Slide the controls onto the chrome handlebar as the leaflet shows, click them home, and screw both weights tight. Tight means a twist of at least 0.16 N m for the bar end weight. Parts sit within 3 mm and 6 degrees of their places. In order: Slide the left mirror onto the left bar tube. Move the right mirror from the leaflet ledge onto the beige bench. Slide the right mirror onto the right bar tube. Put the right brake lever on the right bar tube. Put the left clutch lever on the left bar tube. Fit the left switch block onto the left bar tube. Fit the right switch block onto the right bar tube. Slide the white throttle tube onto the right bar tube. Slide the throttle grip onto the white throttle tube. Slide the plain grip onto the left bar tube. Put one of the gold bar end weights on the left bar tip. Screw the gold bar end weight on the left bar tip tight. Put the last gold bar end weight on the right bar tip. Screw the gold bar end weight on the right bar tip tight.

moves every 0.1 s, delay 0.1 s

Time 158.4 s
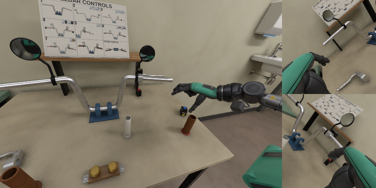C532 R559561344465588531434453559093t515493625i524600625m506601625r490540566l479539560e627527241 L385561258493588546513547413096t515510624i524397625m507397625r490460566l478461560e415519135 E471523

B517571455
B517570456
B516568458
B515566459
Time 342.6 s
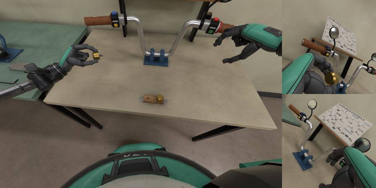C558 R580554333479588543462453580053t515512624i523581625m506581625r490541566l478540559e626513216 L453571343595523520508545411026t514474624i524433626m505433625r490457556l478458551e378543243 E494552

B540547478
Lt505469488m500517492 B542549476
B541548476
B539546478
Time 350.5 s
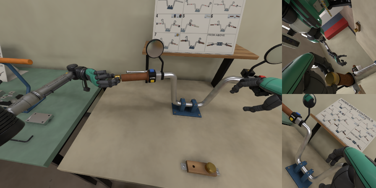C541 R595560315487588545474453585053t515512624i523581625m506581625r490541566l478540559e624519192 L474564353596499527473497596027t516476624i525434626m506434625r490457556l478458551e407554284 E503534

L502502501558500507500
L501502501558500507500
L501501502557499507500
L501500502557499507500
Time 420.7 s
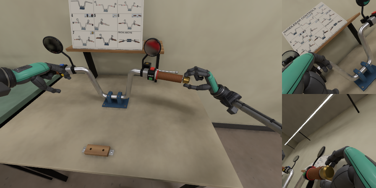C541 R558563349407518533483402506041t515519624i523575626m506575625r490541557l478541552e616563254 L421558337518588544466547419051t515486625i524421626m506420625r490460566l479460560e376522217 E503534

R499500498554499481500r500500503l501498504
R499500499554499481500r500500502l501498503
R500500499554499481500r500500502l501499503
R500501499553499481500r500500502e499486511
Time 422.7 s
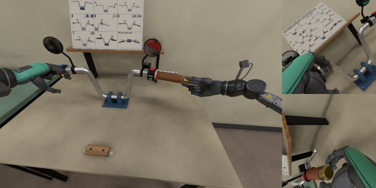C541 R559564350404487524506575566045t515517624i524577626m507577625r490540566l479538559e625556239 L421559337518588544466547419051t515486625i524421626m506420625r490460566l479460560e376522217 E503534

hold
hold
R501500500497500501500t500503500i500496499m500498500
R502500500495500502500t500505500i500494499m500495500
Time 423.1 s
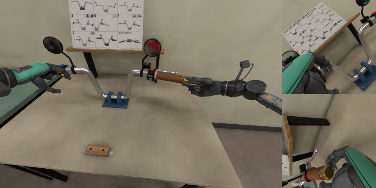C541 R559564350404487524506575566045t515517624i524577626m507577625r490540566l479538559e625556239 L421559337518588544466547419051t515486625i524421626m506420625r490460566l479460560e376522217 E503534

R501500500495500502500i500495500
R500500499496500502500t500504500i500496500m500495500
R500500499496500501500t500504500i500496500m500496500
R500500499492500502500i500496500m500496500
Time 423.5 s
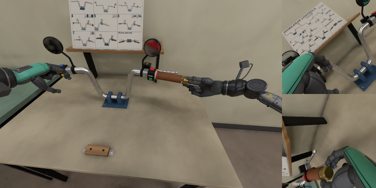C541 R559564350404485525504579561034t515522624i524571625m506571625r490540566l479538559e625556240 L421559337518588544466547419051t515486625i524421626m506420625r490460566l479460560e376522217 E503534

R499500500476499508500t500499500i500496500m500496500
R499500499458500515500i500501500m500495500
R499500499448500518500t500501500i499500500m499500500
R499500498446500518500t501511498i499496499m500496498r500500499l500501499
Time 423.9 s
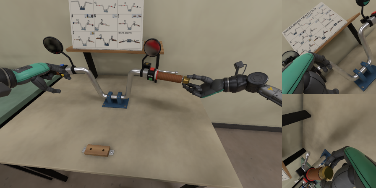C541 R559564350407483532491597524032t515521624i524569625m507567626r490540566l479538559e625554243 L421559337518588544466547419051t515486625i524421626m506420625r490460566l479460560e376522217 E503534

R499499498446499519500t502521495i499490498m500492497r500500497l501501498
R499499498445500519500t503527492i499488496m500488495l501501497
R499499499445500519500t503525493i499489497r500500497
R499499499446500519500t504525493i498488497m499488496r500500497l501500498
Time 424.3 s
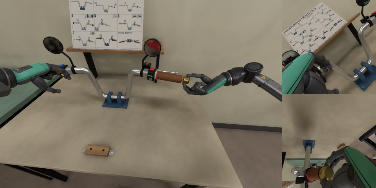C541 R559564349412488545465580452027t514524624i524566625m507567625r490540563l479540557e620555254 L421559337518588544466547419051t515486625i524421626m506420625r490460566l479460560e376522217 E503534

R499499500446500519500i498489497l500500498
R499498500446500519500r500500497l500500498
R499498500445500519500t505525492l500500498
R499498501445501520500r500501497l500501498
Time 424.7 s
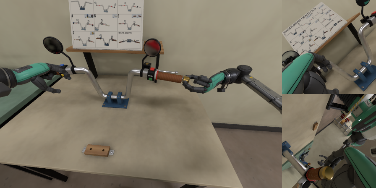C541 R559563349413501550451514414027t514524624i524566625m506567625r490540560l479540554e613557264 L421559337518588544466547419051t515486625i524421626m506420625r490460566l479460560e376522217 E503534

R499499501446501520500
R499499501446501519500e499510496
R500499501445501519500r500501498l500501499
R500499502445501519500
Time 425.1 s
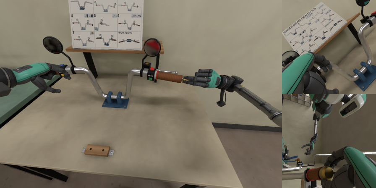C541 R559563349411513544458438434027t514524624i524566625m506567625r490541558l478541552e609560266 L421558337518588544466547419051t515486625i524421626m506420625r490460566l479460560e376521217 E503534

R500500502445501519500
R500500502445502519500r500502499l500501499
R499500502445502519500
R499501501446501518500
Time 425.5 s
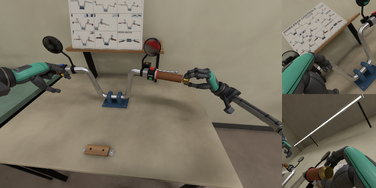C541 R559562349407518531485402509027t515524624i524566625m506566625r490543556l478542551e615563255 L421558337518588544466547419051t515486625i524421626m506420625r490460566l479460560e376522217 E503534

R500501501450501517500
R499501501457501514500
R499501500474501508500
R499501499490500503500
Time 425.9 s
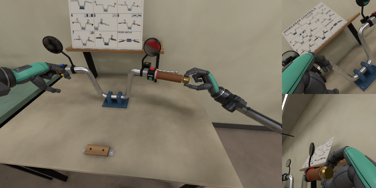C541 R559563350403513523503420560027t515524624i524566625m506567625r490543556l478542551e620560248 L421558337518588544466547419051t515486625i524421626m506420625r490460566l479460560e376522217 E503534

R499501499498500500500
hold
Rt503519495i499491498m500491497
R498499499501500498500t501506499i499497499m500497499
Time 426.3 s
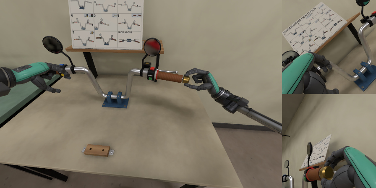C541 R559563350403513522504422563027t515525624i524567625m506567625r490543556l478542551e621559247 L421558337518588544466547419051t515486625i524421626m506420625r490460566l479460560e376522217 E503534

R498499499502500497500t500499500i500501500m500501500
R498499499504500497500t500499500m500501500e500496503
R498499499508500497500t500498500i500501500m500502500
R498498499524499491500t500498500i500502500m500502500
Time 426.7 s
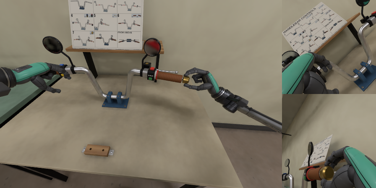C541 R559563350404515523502420559031t514522624i524568625m506569625r490543556l478542551e621559247 L421558337518588544466547419051t515486625i524421626m506420625r490460566l479460560e376522217 E503534

R499499499541499485500t500495500i500506500m500506500r500499501l500499501
R499499499551499482500t500495500i500507500m500508500r500499502l501498505
R499500498554499481500i500506500m500506500r500498506l500499503
R499500498554499481500t501498500r500499504l501498505
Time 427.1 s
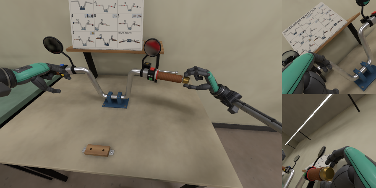C541 R558563349407519532482402507042t514518624i524575625m506576625r490542557l478541554e617562254 L421559337518588544466547419051t515486625i524421626m506420625r490460566l479460560e376522217 E503534

R499501498554499481500r500498506l500500503
R499501498554499481500r500499505
R500501499554499481500l500500502
R500501499554499481500
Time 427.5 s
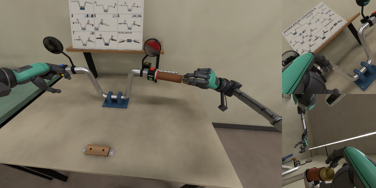C541 R558563349412514546456440433045t515516624i524577625m506577625r490540565l478540557e610561264 L421559337518588544466547419051t515486625i524421626m506420625r490460566l479460560e376522217 E503534

R500502499553499481500r500500501
R500501499553498481500l501500501e508487499
R501501500553498481500
R501502500553499481500l500499501
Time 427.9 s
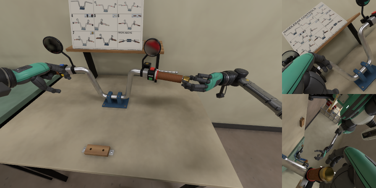C541 R558563349413503550450505414045t515516624i524577625m506577625r490540566l479540559e611558265 L421558337518588544466547419051t515486625i524421626m506420625r490460566l479460560e376521217 E503534

R501502501554499481500l500499501
R501501501554499481500
R501500501553499482500
R500501501553499482500
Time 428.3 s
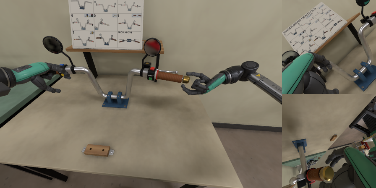C541 R558563349411488544465581453045t515516624i524577625m506577625r490540566l479539560e619555256 L421558337518588544466547419051t515486625i524421626m506420625r490460566l479460560e376522217 E503534

R501501501553499481500
R501500502553500481500e514495472
R501499502553500482500
R501498501553499482500
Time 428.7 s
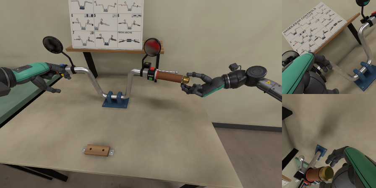C541 R558564350407485534489598514045t515516624i524577625m506577625r490540566l479539560e623554248 L421558337518588544466547419051t515486625i524421626m506420625r490460566l479460560e376522217 E503534

R501499501550500483500
R501499501532500489500
R501500501512501496500
R501499500502501500500
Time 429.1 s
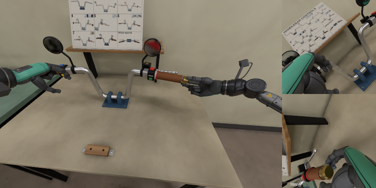C541 R558564350404488524507576565045t515516624i524577625m506577625r490540566l479539560e625556240 L421559337518588544466547419051t515486625i524421626m506420625r490460566l479460560e376522217 E503534

hold
R500500500
Rt500503500i500498500m500497500
R501500500498500502500t500505500i500495500m500495500
R501499500497499503500t500505500m500495500
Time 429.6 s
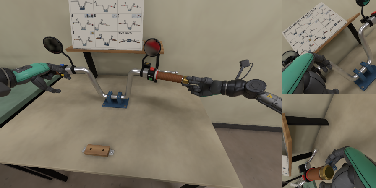C541 R558564350404488525507575565045t515517624i524576625m506577625r490540566l479539560e625556239 L421559337518588544466547419051t515486625i524421626m506420625r490460566l479460560e376522217 E503534

R501500500496499503500t500504500i500496500m500495500
R500500500496500502500t500504500i500496500m500495500
R500500500496500501500t500504500i500496500m500495500
R500500500493500502500t500504500i500496500m500495500
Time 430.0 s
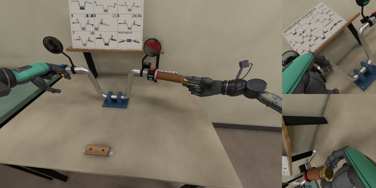C541 R559564350404485525504579562033t515522624i524570625m506570625r490540566l479539560e625556240 L421559337518588544466547419051t515486625i524421626m506420625r490460566l479460560e376522217 E503534

R499500499476500508500t500499500i500495500m501500500
R499500498458500515500t501505499i500498500m500497499
R499500498448500518500t502516496i499495498m500493497r500500498l500501498
R498500498445499519500t503525493i498491497m499487495r500500497l501500497
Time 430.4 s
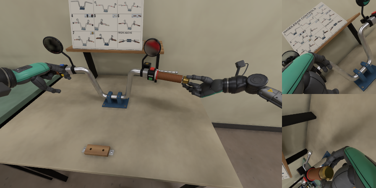C541 R559564350406483531494594534030t515523624i524567626m506569626r490540566l479539560e625554243 L421559337518588544466547419051t515486625i524421626m506420625r490460566l479460560e376522217 E503534

R498500498445499518500t503526492i498489497m499487495l501500497
R499499498446499518500i498489497r500500497l501500497
R499499498446499519500r500500497
R499498498445500519500l500500498
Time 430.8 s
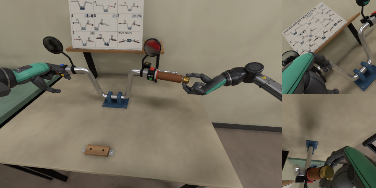C541 R559563349411487544465580452027t515525624i524567625m505567625r491540562l479539556e618555257 L421559337518588544466547419051t515486625i524421626m506420625r490460566l479460560e376522217 E503534

R499498498445500519500t502525492m500487495r500500497l500500498
R499498498446500519500
R499497499446500519500r499501497l500501498
R499497499446500519500
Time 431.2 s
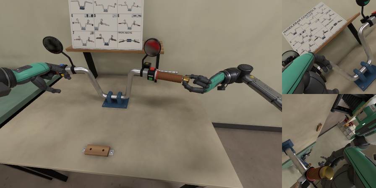C541 R558563349413498550451523416027t515525624i524567625m505567625r491540559l479539554e613557264 L421559337518588544466547419051t515486625i524421626m506420625r490460566l479460560e376522217 E503534

R499497500446500519500e494508502
R499497500446501519500r500501499l500501499
R500497501446501519500
R500497501446501519500
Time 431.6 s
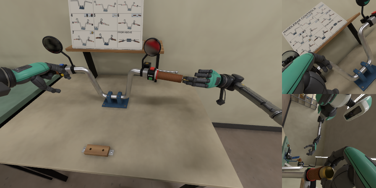C541 R558563349412512546456446429027t515525624i524567625m505567625r490541557l478541552e610560265 L421558336518588544466547419051t515486625i524421626m506420625r490460566l479460560e376522216 E503534

R500497501446501519500r500501499l500501499
R500498502448501519500
R500499501460500515500
R500499501473500510500
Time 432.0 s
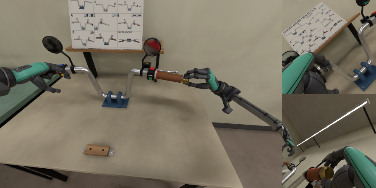C541 R558563349408518534477403490027t515525624i524566625m505567625r490542556l478542551e613563258 L421558337518588544466547419051t515486625i524421626m506420625r490460566l479460560e376522217 E503534

R500499501480500506500
R500499501482501506500
R500499501482501506500
R500499501483500506500
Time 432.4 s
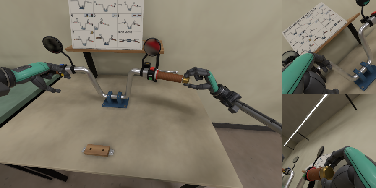C541 R558562349406517528490403523027t515525624i524566625m505567625r490542556l478542551e617563253 L421558337518588544466547419051t515486625i524421626m506420625r490460566l479460560e376522217 E503534

R500499501484500505500
R500500500486500505500
R500500500486500505500
R500500501486500505500
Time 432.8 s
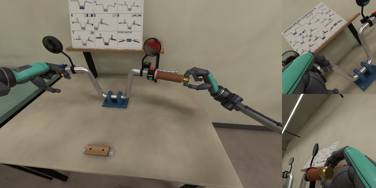C541 R558562350404515525497410544027t515524624i524566625m505567625r490542556l478542551e619561250 L421558337518588544466547419051t515486625i524421626m506420625r490460566l479460560e376522217 E503534

R500500501486500504500
R500500500488500504500
R499500500492500502500
hold
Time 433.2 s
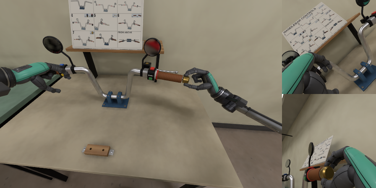C541 R558562350403513522503421561027t515525624i524566625m505567625r490542556l478542551e621560248 L421558337518588544466547419051t515486625i524421626m506420625r490460566l479460560e376522217 E503534

hold
R499499500502500499500t502520495i499492498m500491497r500501500
R499498500503501499500t500507499i500497499m500497499
R499498500504501499500t500499500i500501500m500501500r500499500e500497502
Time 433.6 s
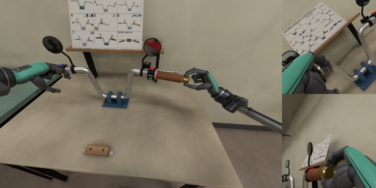C541 R558562350403513522504422562027t515525624i524566625m505567625r490542556l478542551e621559247 L421558337518588544466547419051t515486625i524421626m506420625r490460566l479460560e376522217 E503534

R499498500507500497500t500499500i500502500r500499500
R499498499524500491500t500499500i500502500m500502500
R499499498542500485500t500499500i500503500m500503500
R499499498552500482500t499496499i500506500m500507500r500500501l500499501
